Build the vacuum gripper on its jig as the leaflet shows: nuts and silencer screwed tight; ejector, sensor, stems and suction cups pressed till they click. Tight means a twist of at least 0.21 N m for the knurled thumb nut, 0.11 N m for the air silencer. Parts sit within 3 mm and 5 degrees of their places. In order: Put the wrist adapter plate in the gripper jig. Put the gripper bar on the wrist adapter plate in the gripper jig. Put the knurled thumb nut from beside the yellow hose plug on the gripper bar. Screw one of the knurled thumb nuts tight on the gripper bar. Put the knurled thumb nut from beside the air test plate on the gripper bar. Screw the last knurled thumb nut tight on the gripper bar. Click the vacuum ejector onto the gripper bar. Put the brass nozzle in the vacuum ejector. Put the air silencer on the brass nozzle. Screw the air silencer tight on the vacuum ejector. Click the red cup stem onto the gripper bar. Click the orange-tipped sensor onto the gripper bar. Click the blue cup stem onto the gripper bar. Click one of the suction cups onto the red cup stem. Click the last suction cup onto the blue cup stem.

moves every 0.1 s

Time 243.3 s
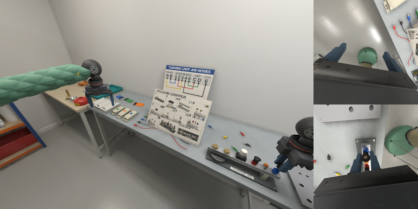C530 R635619311500600500461500408024e680613203 L419584384500600500599500515110e330546297

R498501498
hold
hold
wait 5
R499500499
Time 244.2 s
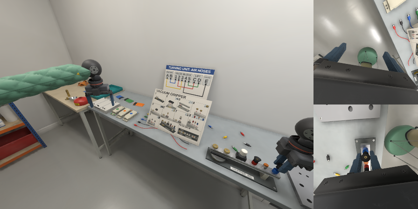C530 R635620311500600500461500408025e680613203 L419584384500600500599500515110e330546297

R500501499
R500502499
R499503499
R499503499
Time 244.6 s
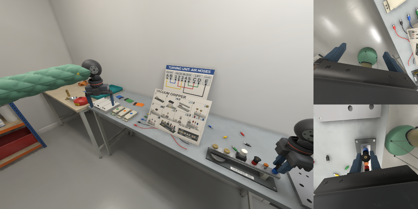C530 R635622311500600500461500408025e679613202 L419584384500600500599500515110e330546297

R499502499
hold
hold
hold
R499499498500501500492
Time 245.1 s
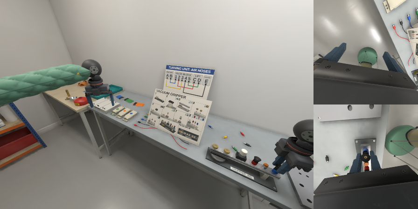C530 R635622311500600500461500408025e679614202 L419584384500600500599500515110e330546297

hold
R499498499501500500492
hold
R500500499
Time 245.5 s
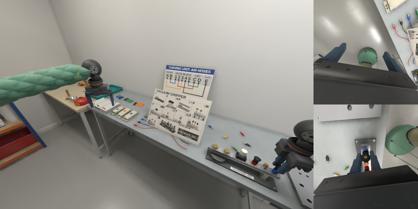C530 R635622311500600501461500408025e679614202 L419584384500600500599500515110e330546297

R500503499
R499505499
R499505499
R499506499
